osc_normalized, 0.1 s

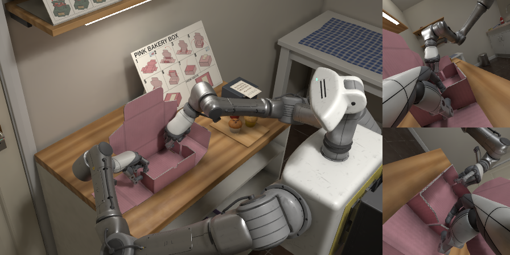R 664 -82 913, 33 -15 -93, 7 99 -13, 10, tips 17 32 122, 18 69 123, 7 47 79, -11 44 70. L 634 116 900, -18 -39 -90, -5 92 -39, 0, tips 19 -44 122, 20 -61 124, 7 -48 68, -11 -47 60. Base. Camera -237 875 2040, 51 -59 -62, -74 -67 3

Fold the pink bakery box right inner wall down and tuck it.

[-0.031, -0.051, 0.163, 0.048, 0.016, -0.002, 0.82, 0.000, 0.000, 0.000, 0.000, 0.000, 0.000, 0.000, 0.000, 0.000, 0.000, 0.000, 0.000, 0.000, 0.000, 0.000, 0.000, 0.000, 0.000, 0.99, 0.000, 0.000, 0.000, 0.000, 0.000, 0.000, 0.000, 0.000, 0.000, 0.000, 0.000, 0.000, 0.000, 0.000, 0.000]
